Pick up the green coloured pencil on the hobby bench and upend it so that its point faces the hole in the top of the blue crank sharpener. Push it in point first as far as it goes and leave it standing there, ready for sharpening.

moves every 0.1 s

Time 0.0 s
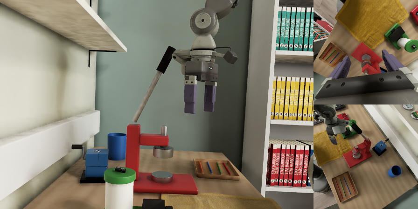C503 R531510421500600500437500422094e585389403

R500500500500500500460
R506500500499502500460
R514502500499504499460
R527505506497509499500
R539510514496513498500
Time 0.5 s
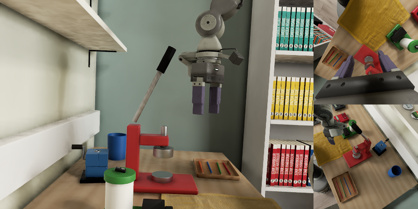C503 R537512422501600498432499427062e587388404

R544514527495517498460
R543518538494519497476
R536521547494520497500
R530523552494520497500
R524525554494520497500
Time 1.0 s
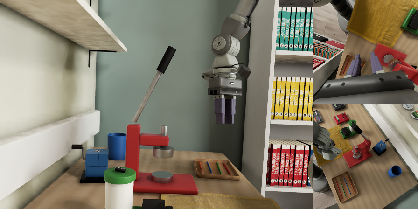C503 R554521440502599488413496451030e589391416

R520526555494519497500
R516528556494520497500
R513529556494520498500
R511531555494520498500
R509533554495520498500
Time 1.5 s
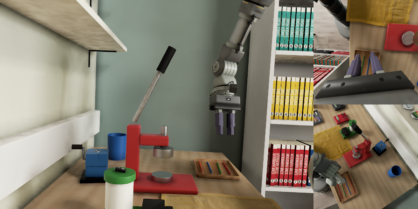C503 R561534466501597477402496481030e587405438

R507537551495519497500
R505540547495519497500
R504541540495518498500
R503540532496516498500
R502534521497512499500
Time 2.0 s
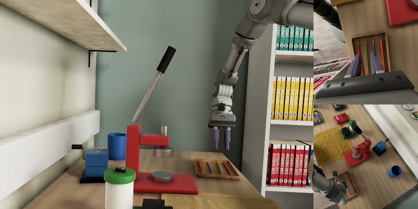C503 R564552485497595468400500509030e586427456

R501526511499508499500
R500516505500504500500
R500509501
R500504500
R500502500
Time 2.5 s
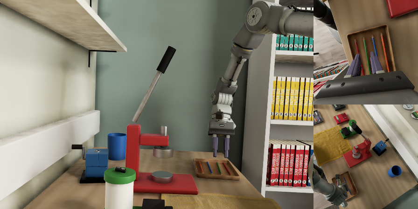C503 R565558487496594467401500514030e586434460

hold
hold
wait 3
R500503499498500500492
R500508499496500501500
R499513499493501501500
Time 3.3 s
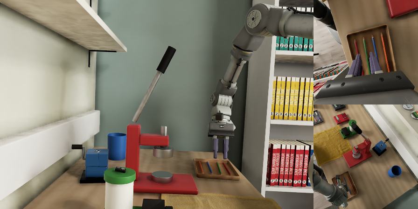C503 R564560486495593465401500514022e587436461

R499515498492501501500
R499515498492500501500
R499515497492500501500
R500514498494500501500
R500512499
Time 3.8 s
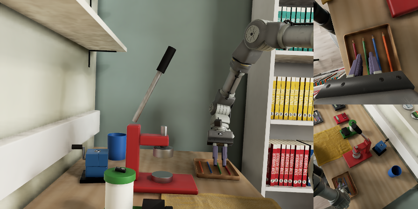C503 R564567486494589454401500514022e588447465

R500509500
R500505500
R500503500500500500500
R500501500
hold
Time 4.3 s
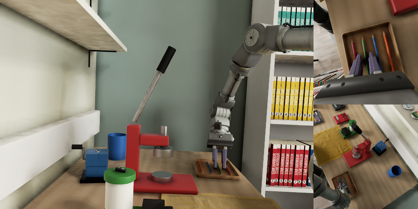C503 R564569486493588454401500514022e588450466

hold
hold
R500499500500500500478
hold
hold
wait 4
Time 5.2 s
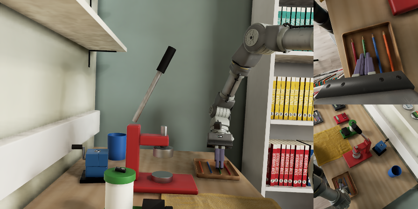C503 R564569486493588454401500514005e588450466

hold
R500496499
R500492498
R499484496501500500500
R497477493503500500500
R494470486505499499500
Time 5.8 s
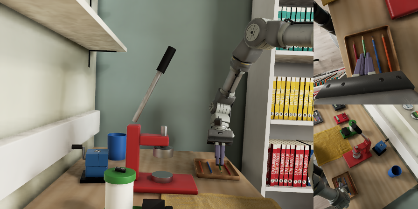C503 R563564485493589455401500514005e588445464

R492465479508499499500
R489463471510498499500
R487463464512498498500
R484464458513498498500
R483465455515498498500
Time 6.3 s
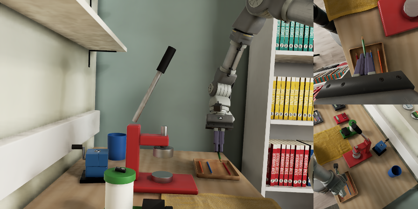C503 R558549472496595471401500512005e583421450

R482467453516497498500
R481469451516497498500
R479472451516497498500
R478474451516497499500
R476475451517497499500
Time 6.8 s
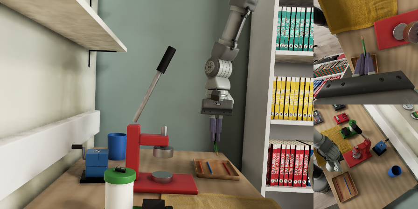C503 R549535450500600496400500508005e575402421

R474477451517497499500
R470479452517496499500
R467480453517496499500
R463482456517496499500
R460484458517496500500
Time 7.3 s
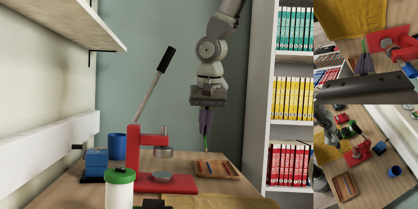C503 R535525429501597522400500503005e569397383

R454487463518496500500
R450489468518495500500
R445492476518495500500
R443494484518495501500
R441497494517495502500
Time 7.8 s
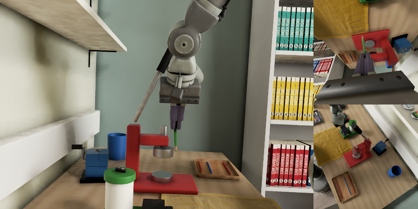C503 R512520416499588548400501496004e563411353

R440499501517495502500
R440501510517495502500
R441503517517495502500
R443504523517494503500
R445505529517494503500
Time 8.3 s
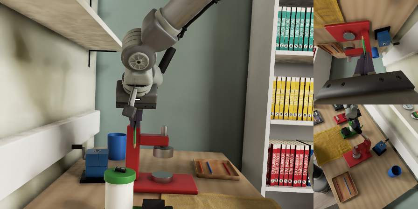C503 R485520421493572569401500489004e552434345

R449506533516494503500
R453506537515495503500
R458506540513495503500
R463507541512495502500
R469508541510496502500
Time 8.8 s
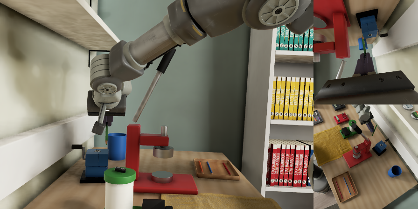C503 R464522437485554583402500482004e542457353

R475510540508497502500
R481511537
R487513534503498501500
R492513528
R495513522
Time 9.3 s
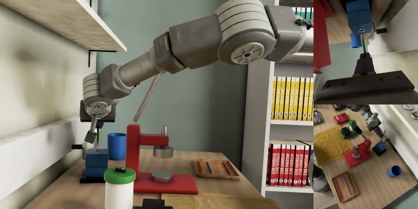C503 R455527452481547586402500479004e537469367

R498510514
R499507510
R500505505
R501504502
R500503500
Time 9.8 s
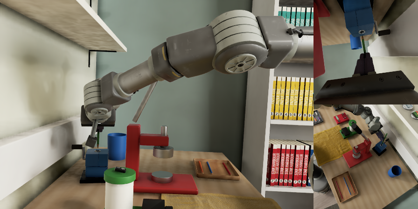C503 R454530456481547586402500478005e537472371

hold
hold
hold
R501500500
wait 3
R500501500
